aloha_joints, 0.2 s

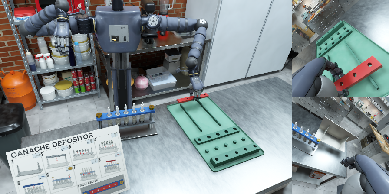R joints 87 73 -43 137 -92 104 -120, 379 -270 401, 0 0 -100, 100 0 0, 96, tips 15 -12 123, 21 106 124, 4 106 125, -13 107 122, -28 104 102. L joints 37 90 -67 115 38 -42 68, 444 460 80, 0 0 -100, -96 -28 0, 24, tips 15 -26 124, 23 -65 125, 7 -65 125, -9 -41 57, -21 -40 52. Torso joints 828. Base. Camera 1513 35 914, -79 9 -60, 9 100 2
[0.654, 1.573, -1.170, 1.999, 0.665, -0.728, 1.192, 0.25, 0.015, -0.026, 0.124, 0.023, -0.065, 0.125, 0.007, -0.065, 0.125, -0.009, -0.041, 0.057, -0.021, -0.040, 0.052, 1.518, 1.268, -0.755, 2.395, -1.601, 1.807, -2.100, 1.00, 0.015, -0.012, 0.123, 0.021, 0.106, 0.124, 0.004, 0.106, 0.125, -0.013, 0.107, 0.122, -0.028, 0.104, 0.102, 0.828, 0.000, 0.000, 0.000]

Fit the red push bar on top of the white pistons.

[0.691, 1.623, -1.120, 2.043, 0.783, -0.771, 1.109, 0.10, 0.018, -0.052, 0.115, 0.022, -0.051, 0.121, 0.005, -0.052, 0.120, -0.010, -0.042, 0.056, -0.021, -0.040, 0.052, 1.518, 1.266, -0.756, 2.394, -1.602, 1.808, -2.099, 1.00, 0.015, -0.012, 0.123, 0.021, 0.106, 0.124, 0.004, 0.106, 0.125, -0.013, 0.107, 0.122, -0.028, 0.104, 0.102, 0.828, 0.000, 0.000, 0.000]
